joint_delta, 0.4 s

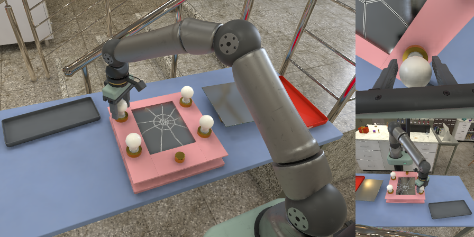R joints -8 50 30 76 -25 61 0, 608 263 964, 0 0 -100, -65 76 0, 59. Torso joints 560. Base. Camera -72 414 1626, 62 -34 -71, -41 -91 8

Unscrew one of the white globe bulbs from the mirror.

R428475373501613478971500 B500500500
